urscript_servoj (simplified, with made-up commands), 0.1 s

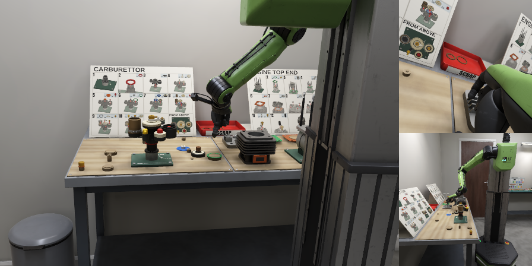R joints -50 52 105 -79 140, 128 -537 64, 3 -16 -99, -25 -96 15, 38, tips 15 10 114, 15 83 115, 6 44 74, -10 40 66. Torso joints 813. Base. Camera 220 719 414, -2 -96 -27, -100 1 4
servoj([-0.8684, 0.9130, 1.8392, -1.3729, 2.4454])
rq_move(154)
set_thumb([0.015, 0.010, 0.114])
set_index([0.015, 0.083, 0.115])
set_middle([0.006, 0.044, 0.074])
set_ring([-0.010, 0.040, 0.066])
set_torso([0.813])
set_base([0.000, 0.000, 0.0000])

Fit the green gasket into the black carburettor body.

servoj([-0.7625, 0.7660, 1.9240, -1.5702, 2.3993])
set_ring([-0.010, 0.040, 0.065])
set_base([0.000, 0.000, -0.0001])
